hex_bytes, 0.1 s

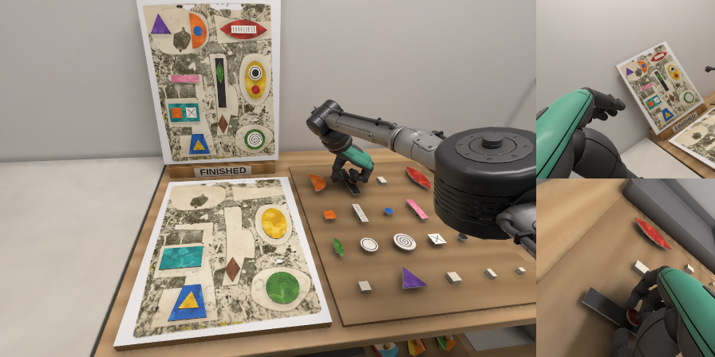R 231 404 551, 0 100 0, 99 0 12, 15, tips 17 25 107, 17 68 108, 6 43 74, -10 40 66, -21 39 59. L -401 117 129, 37 75 56, -15 64 -76, 96, tips 15 12 123, 21 -106 124, 4 -106 125, -13 -107 122, -28 -104 102. Base. Head -9 26. Camera 420, 2 58 81, 100 -3 0

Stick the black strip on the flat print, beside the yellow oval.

800800800800800800D9F8018117F98007EC800800800800800800800800800800800800800800800800000800800800800800800800800800800800800800800800800800800800800
